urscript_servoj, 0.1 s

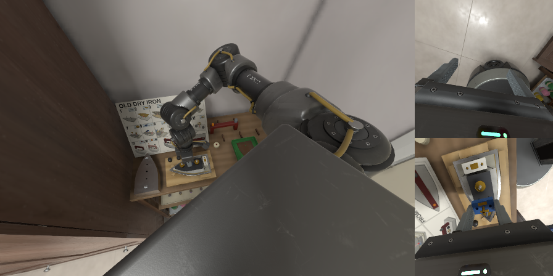R joints 83 25 -114 116 -68 -17 118, 404 -181 898, 0 -1 -100, -88 48 0, 43. L joints 0 4 129 37 3 -41 118, -57 452 487, 0 0 -100, 93 -36 0, 110. Torso joints 842. Base. Head -40 55. Camera 106 -45 1527, 44 -37 -82, -64 -77 0
servoj([1.4512, 0.4398, -1.9905, 2.0305, -1.1937, -0.2985, 2.0525]) # right
rq_move(154) # right
servoj([-0.0064, 0.0667, 2.2456, 0.6509, 0.0460, -0.7082, 2.0645]) # left
rq_move(0) # left
set_torso([0.842])
set_base([0.000, 0.000, 0.0000])
set_head([-0.6974, 0.9591])

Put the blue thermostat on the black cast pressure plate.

servoj([1.3985, 0.4286, -2.0027, 1.9760, -1.1646, -0.3382, 2.0049]) # right
rq_move(168) # right
servoj([-0.0076, 0.0680, 2.2459, 0.6476, 0.0456, -0.7072, 2.0647]) # left
set_base([0.000, 0.000, 0.0005])
